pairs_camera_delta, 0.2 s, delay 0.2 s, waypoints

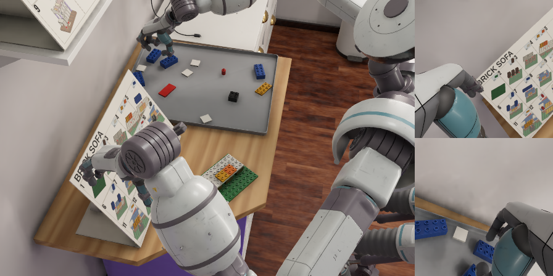R -189 -320 1787, 0 67 75, -89 -33 30, 28, tips 24 25 133, 25 91 135, 9 55 93. L -193 112 1076, -1 66 75, 87 37 -32, 119, tips 21 14 152, 30 -130 154, 6 -130 154. Base. Camera 1183, 1 -66 -75

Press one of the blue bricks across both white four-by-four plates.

R: position x=-13 y=-16 z=+25 rotation rx=+0.0 ry=+0.5 rz=+1.1 grip=+1 thumb thumb_x=+0 thumb_y=+0 thumb_z=+0 index index_x=+0 index_y=+0 index_z=+0 middle middle_x=+0 middle_y=+0 middle_z=+0 | L: position x=+0 y=+0 z=+0 rotation rx=+0.1 ry=+0.0 rz=+0.0 | base forward=+0 left=+0 turn_left=+0.0
